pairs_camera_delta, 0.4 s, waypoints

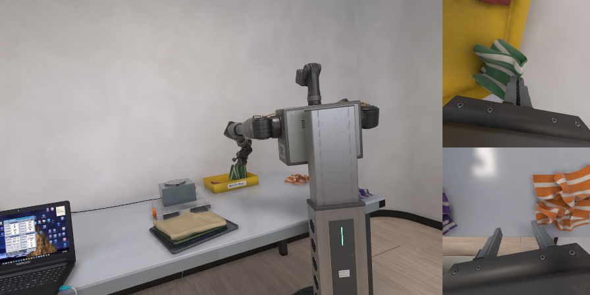R 661 145 1824, 11 99 12, -56 -4 83, 62. L 136 134 2072, -23 52 83, -29 -85 45, 4. Base. Camera 545, -11 -99 -12

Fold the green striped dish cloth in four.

R: position x=+0 y=+0 z=+0 | L: position x=+0 y=+7 z=+3 rotation rx=+0.7 ry=-0.2 rz=-0.3 grip=-4 | base forward=+0 left=+0 turn_left=+0.0
